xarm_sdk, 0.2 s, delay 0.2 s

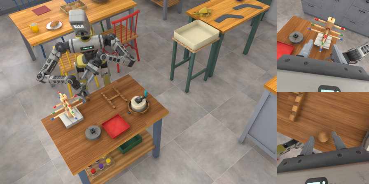R 418 -85 818, 27 42 -87, 84 -54 0, 56. L 501 -43 1100, 44 -69 -57, -84 -54 0, 60. Base. Camera 1860 61 2349, -66 14 -73, 24 97 -3
right.set_servo_cartesian([418.3, -85.0, 818.2, -179.8, -29.9, 57.0])
right.set_gripper_position(431)
left.set_servo_cartesian([501.5, -43.5, 1099.8, -179.6, -55.3, -57.7])
left.set_gripper_position(465)
base.move(0.0, 0.0, 0.0)

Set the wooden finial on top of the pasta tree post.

right.set_servo_cartesian([420.0, -81.3, 802.6, -179.8, -29.9, 56.9])
left.set_servo_cartesian([501.6, -43.4, 1099.7, -179.6, -55.3, -57.7])
